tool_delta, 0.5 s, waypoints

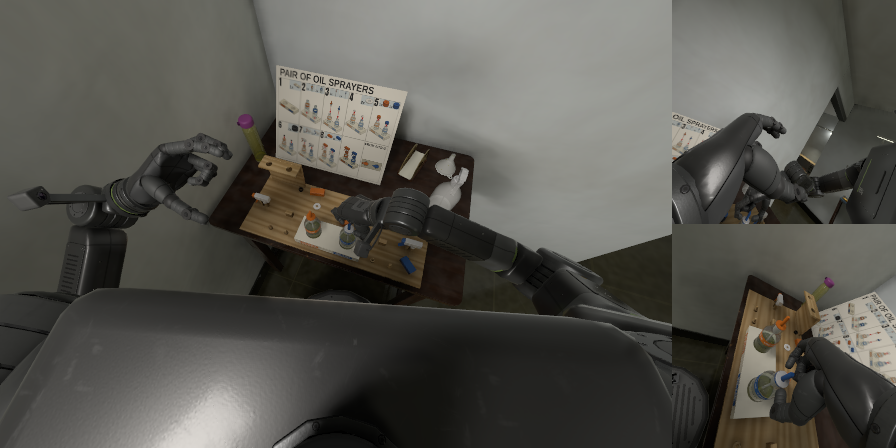R 37 553 256, -2 100 -1, -74 -1 67, 20, tips 16 23 106, 17 72 108, 6 44 73, -9 40 64, -22 40 56. L -188 274 199, 93 1 -38, -33 50 -80, 87, tips 15 4 124, 23 -97 126, 7 -98 126, -10 -40 66, -21 -39 59. Base. Head 4 64. Camera 1427, 0 90 44, 100 0 0

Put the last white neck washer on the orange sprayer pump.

R501501461500500500501t500500500i500500500m500500501r500500501l501499504 L500500500t500500500i500499500m500500500r500500500l499500499
